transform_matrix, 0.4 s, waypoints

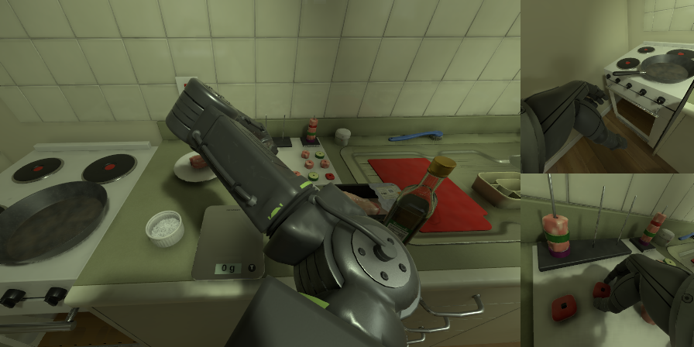R 454 -652 21, 39 -9 -91, -24 -97 0, 18, tips 13 17 105, 13 60 106, 6 36 62, -8 34 55, -18 33 50. L 459 295 211, 9 -46 -88, -98 -18 0, 72, tips 13 3 104, 18 -82 105, 4 -82 105, -11 -82 102, -23 -83 89. Base. Head -58 40. Camera 98 -71 498, 41 -65 -64, -85 -53 0
right matrix: 0.888 -0.238 0.394 0.454 -0.219 -0.971 -0.094 -0.652 0.405 -0.003 -0.914 0.021; gripper: 0.018; thumb: 0.013 0.017 0.105; index: 0.013 0.060 0.106; middle: 0.006 0.036 0.062; ring: -0.008 0.034 0.055; little: -0.018 0.033 0.050
left matrix: 0.158 -0.984 0.088 0.459 -0.867 -0.181 -0.464 0.295 0.472 -0.003 -0.882 0.211; gripper: 0.072; thumb: 0.013 0.003 0.104; index: 0.018 -0.082 0.105; middle: 0.004 -0.082 0.105; ring: -0.011 -0.082 0.102; little: -0.023 -0.083 0.089
base: 0.000 0.000 0.000
head: -1.011 0.696

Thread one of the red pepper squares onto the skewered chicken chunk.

right matrix: 0.888 -0.238 0.394 0.455 -0.219 -0.971 -0.094 -0.653 0.405 -0.003 -0.914 0.036; gripper: 0.001; thumb: 0.013 0.026 0.103; index: 0.014 0.051 0.104; middle: 0.006 0.036 0.058; ring: -0.008 0.034 0.052; little: -0.017 0.033 0.048
left matrix: 0.158 -0.984 0.088 0.459 -0.867 -0.181 -0.464 0.295 0.472 -0.003 -0.881 0.211; middle: 0.004 -0.083 0.105
head: -1.009 0.697
